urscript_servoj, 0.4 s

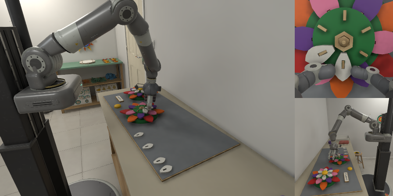R joints 5 56 36 102 -54 48 -36, 537 218 70, -10 2 -100, 23 97 0, 26, tips 0 -27 158, 30 111 167, 0 22 160, -30 110 168. Torso joints 860. Base. Camera 362 -762 563, 15 91 -39, 98 -18 -3
servoj([0.0832, 0.9840, 0.6216, 1.7724, -0.9462, 0.8352, -0.6330])
rq_move(212)
set_thumb([0.000, -0.027, 0.158])
set_index([0.030, 0.111, 0.167])
set_middle([0.000, 0.022, 0.160])
set_ring([-0.030, 0.110, 0.168])
set_torso([0.860])
set_base([0.000, 0.000, 0.0000])

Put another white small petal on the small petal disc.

rq_move(197)
set_thumb([0.000, -0.031, 0.158])
set_index([0.030, 0.115, 0.164])
set_middle([0.000, 0.028, 0.160])
set_ring([-0.030, 0.115, 0.165])
set_base([0.000, 0.000, 0.0004])
